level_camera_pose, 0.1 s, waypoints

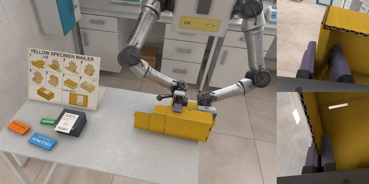R 209 799 711, -20 -1 -98, 0 100 -1, 3. L 368 859 680, -9 0 -100, -100 0 9, 24. Base. Camera 1758, 2 69 73, 100 -2 0
R552700428480499402500600499003 L592715420491500400400500509024 B500500500

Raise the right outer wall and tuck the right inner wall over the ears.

R553701429481500402500600500000 L594715418497500400400500503013
